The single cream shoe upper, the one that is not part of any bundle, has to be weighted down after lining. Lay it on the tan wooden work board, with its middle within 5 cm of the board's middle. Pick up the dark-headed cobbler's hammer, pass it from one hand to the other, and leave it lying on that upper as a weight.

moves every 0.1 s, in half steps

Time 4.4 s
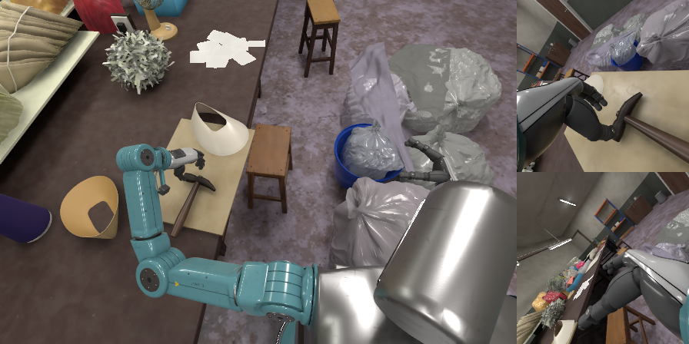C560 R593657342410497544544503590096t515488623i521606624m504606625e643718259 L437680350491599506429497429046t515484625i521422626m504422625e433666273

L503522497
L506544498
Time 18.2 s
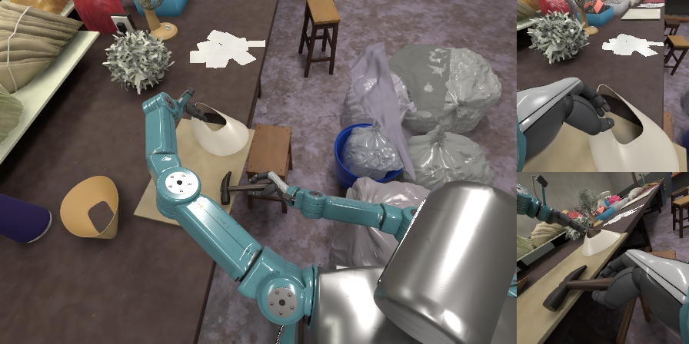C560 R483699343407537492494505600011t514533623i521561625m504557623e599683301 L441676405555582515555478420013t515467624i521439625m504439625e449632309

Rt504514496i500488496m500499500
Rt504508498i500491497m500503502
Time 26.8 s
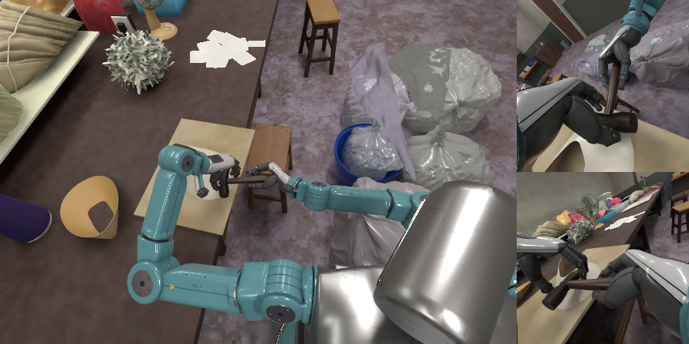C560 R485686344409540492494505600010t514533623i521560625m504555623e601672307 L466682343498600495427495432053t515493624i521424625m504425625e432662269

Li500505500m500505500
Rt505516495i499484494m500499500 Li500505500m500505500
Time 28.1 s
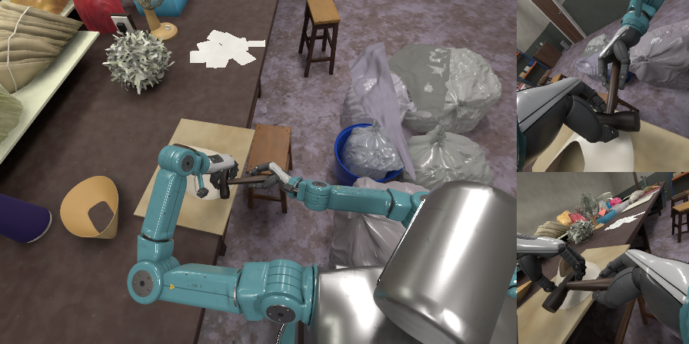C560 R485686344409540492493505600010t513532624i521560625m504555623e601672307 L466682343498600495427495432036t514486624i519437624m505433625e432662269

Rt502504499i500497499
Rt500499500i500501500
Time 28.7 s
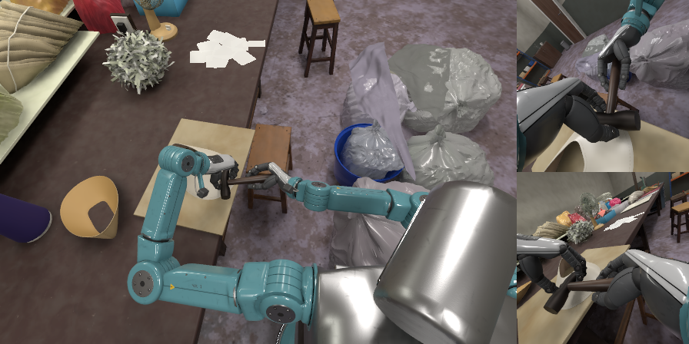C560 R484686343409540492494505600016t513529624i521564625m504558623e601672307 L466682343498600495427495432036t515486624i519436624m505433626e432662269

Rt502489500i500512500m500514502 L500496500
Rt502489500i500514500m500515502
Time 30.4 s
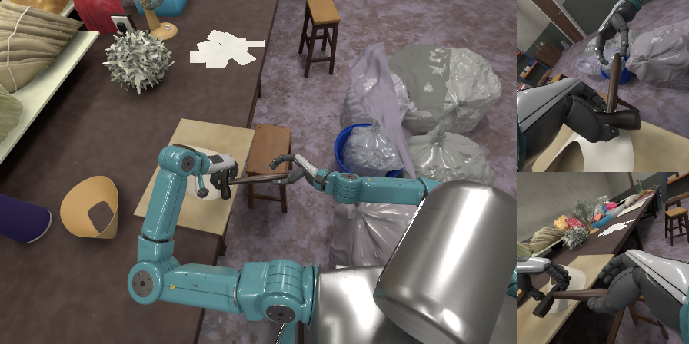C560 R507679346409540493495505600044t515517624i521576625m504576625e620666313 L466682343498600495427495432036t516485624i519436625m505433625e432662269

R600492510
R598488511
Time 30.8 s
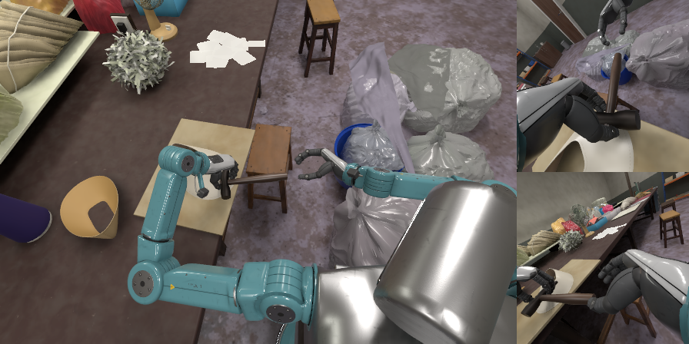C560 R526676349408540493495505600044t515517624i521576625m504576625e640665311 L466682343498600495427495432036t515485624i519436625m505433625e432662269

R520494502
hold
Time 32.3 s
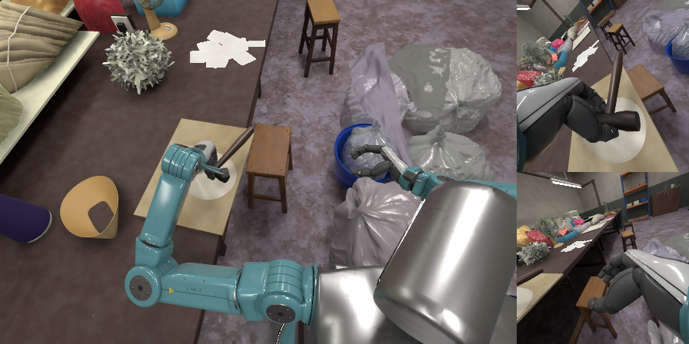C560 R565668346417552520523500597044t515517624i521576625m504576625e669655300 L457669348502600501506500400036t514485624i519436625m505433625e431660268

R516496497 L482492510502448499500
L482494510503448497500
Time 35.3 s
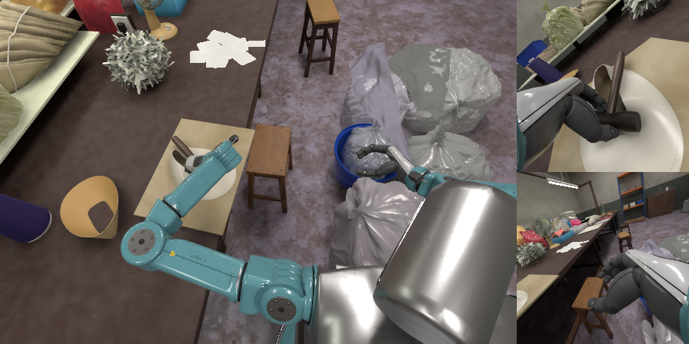C560 R567668346418553521525500597044t515517624i521576625m504576625e670655299 L443691355494599513598508482035t515486624i521437625m507433626e433644282

Lt500506500i500478500m499483499
Lt500509500i501479500m498486499
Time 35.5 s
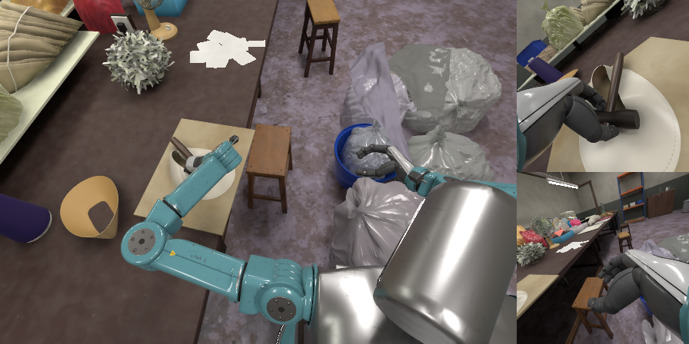C560 R567668346418553521525500597044t515517624i521576625m504576625e670655299 L443692356494599513598508482044t515484624i521427626m506424626e433645282

Lt500511500i500482499m498486499
Lt500505500i500494500m498494500
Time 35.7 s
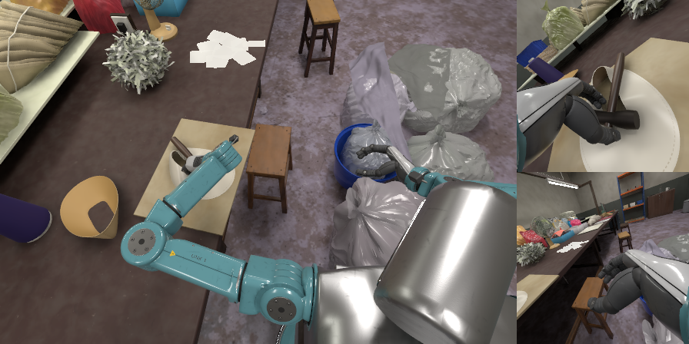C560 R567668346418553521525500597044t515517624i521576625m504576625e670655299 L444692356494599513598508482062t515492624i521414625m505416625e433644282

Lt500501500i500499500
Li500502500m500501500
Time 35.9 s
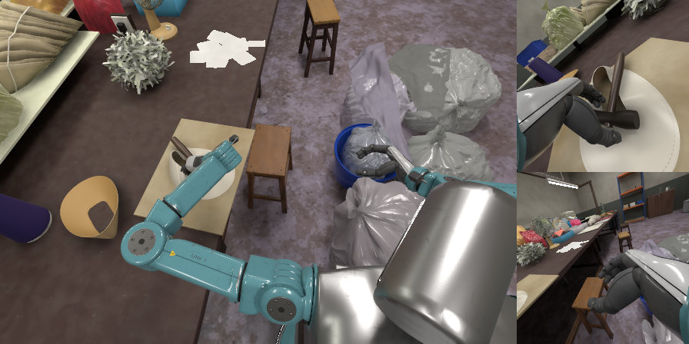C560 R567668346418553521525500597044t515517624i521576625m504576625e670655299 L444692356494599513598508482065t515494624i521413625m504413625e433644282

hold
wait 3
L502478499
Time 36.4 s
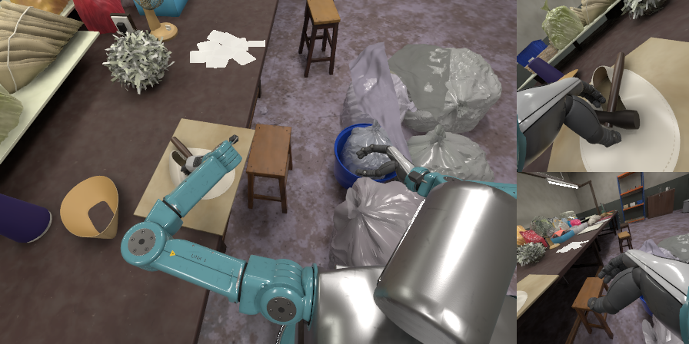C560 R567668346418553521525500597044t515517624i521576625m504576625e670655299 L444692356494599513598508482065t515493624i521413625m504413625e433645282

L502454499
L500436500
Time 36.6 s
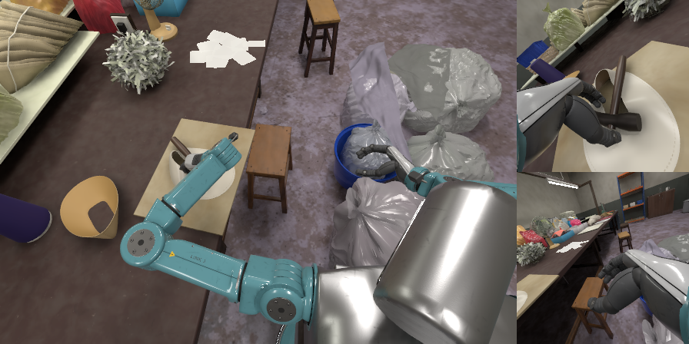C560 R567668346418553521525500597044t515517624i521576625m504576625e670655299 L444687355494599513598508482065t515493624i521413625m504413625e433644282

L500426500
L499420498510498499500
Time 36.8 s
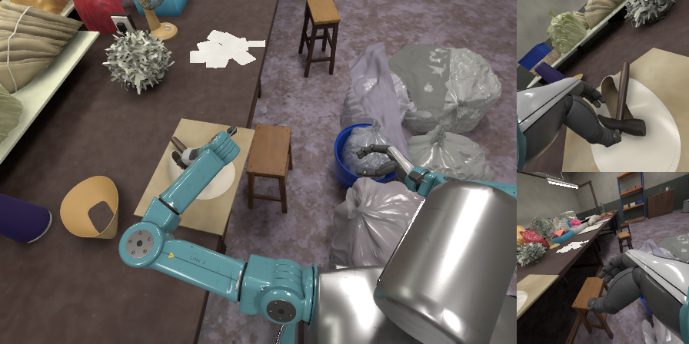C560 R567668346418553521525500597044t515517624i521576625m504576625e670655299 L444680355494599513598508482065t515493624i521413625m504413625e433642283

L499418496522498495500
L498426491533498493500
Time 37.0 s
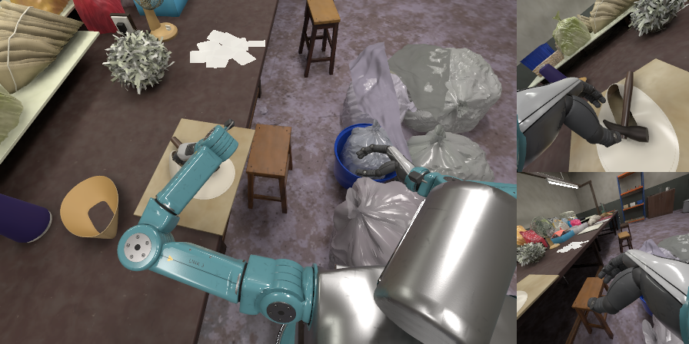C560 R567668346418553521525500597044t515517624i521576625m504576625e670655299 L444671355496598520598508484065t515493624i521413625m504413625e433643281

L498434488542496491500
L498442488546494490500e489540465
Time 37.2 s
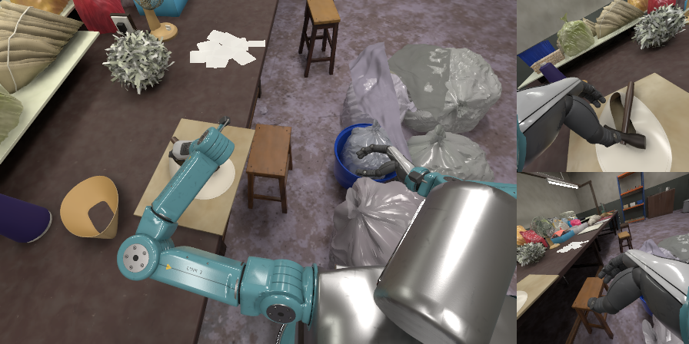C560 R567668346418553521525500597044t515517624i521576625m504576625e670655299 L444663355498594535599507486065t515493624i521413625m504413625e432647278

L497444490548496488500
L497444490546496490500
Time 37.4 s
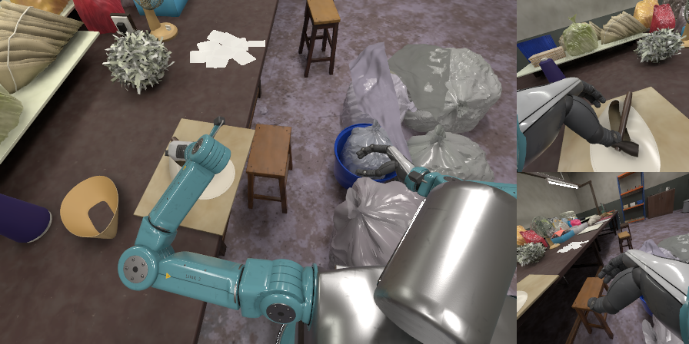C560 R567668346418553521525500597044t515517624i521576625m504576625e670655299 L443657354501586550599505489065t515493624i521413625m504413625e431651274

L498442488548496488500
L499444490548496488500
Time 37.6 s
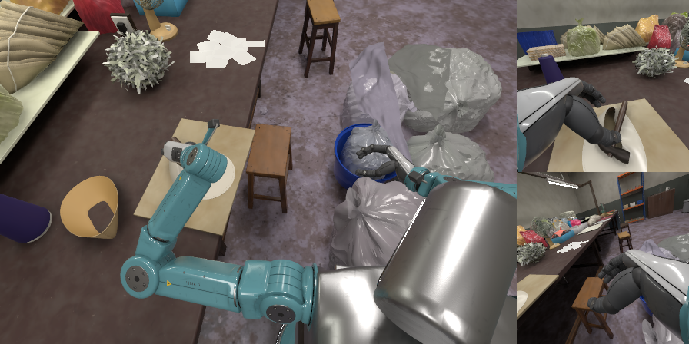C560 R567668346418553521525500597044t515517624i521576625m504576625e670655299 L443651353503576565600503491065t515493624i521413625m504413625e431656271

L498448491546496490500
L499468496529496494500
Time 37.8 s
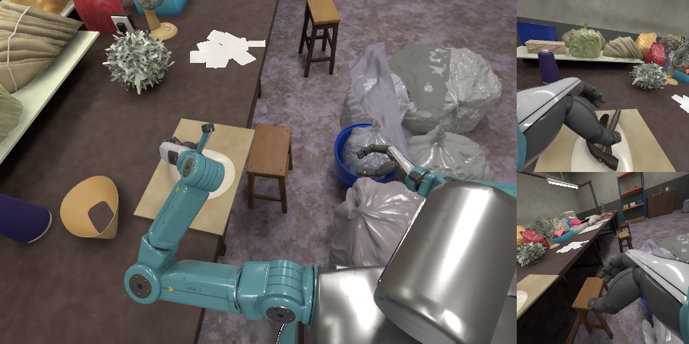C560 R567668346418553521525500597044t515517624i521576625m504576625e670655299 L443644353505564577600501493065t515493624i521413625m504413625e431660269

hold
L500500500
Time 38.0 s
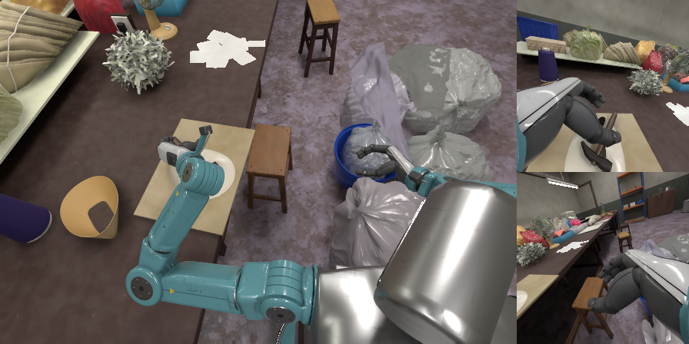C560 R567668346418553521525500597044t515517624i521576625m504576625e670655299 L443643353505560580600500494065t515493624i521413625m504413625e431661269

hold
hold
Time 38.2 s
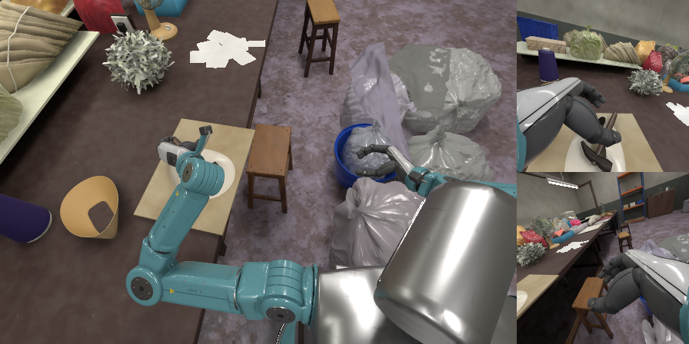C560 R567668346418553521525500597044t515517624i521576625m504576625e670655299 L443643353505560580600500494065t515493624i521413625m504413625e431661269

L500500500
hold
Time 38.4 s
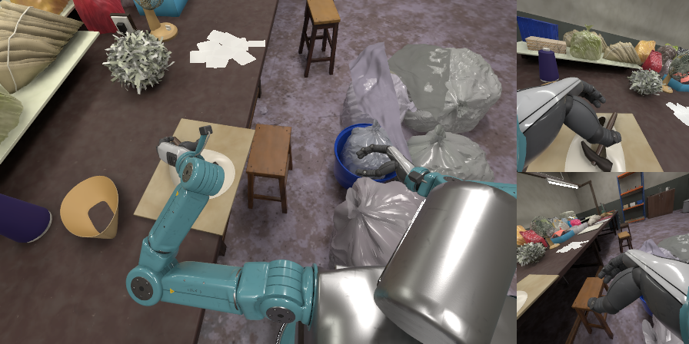C560 R567668346418553521525500597044t515517624i521576625m504576625e670655299 L443643353505560580600500494065t515493624i521413625m504413625e431661269

hold
hold
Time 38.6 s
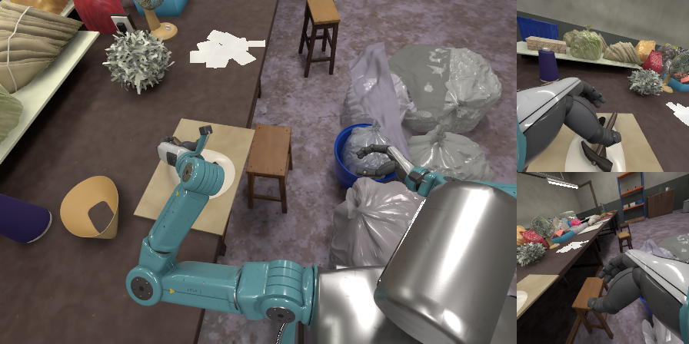C560 R567668346418553521525500597044t515517624i521576625m504576625e670655299 L443643353505560579600500494065t515493624i521413625m504413625e431661269

hold
hold
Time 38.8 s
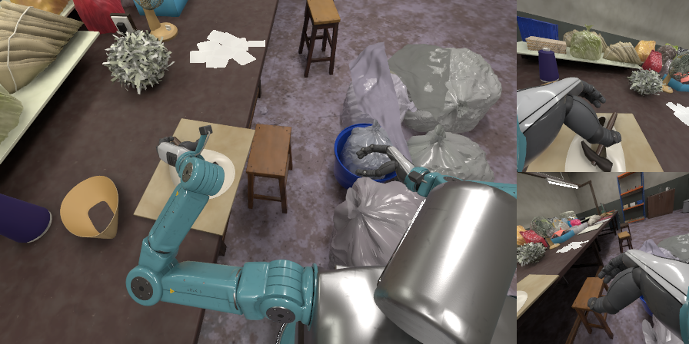C560 R567668346418553521525500597044t515517624i521576625m504576625e670655299 L443643353505560579600500494065t515493624i521413625m504413625e431661269

done
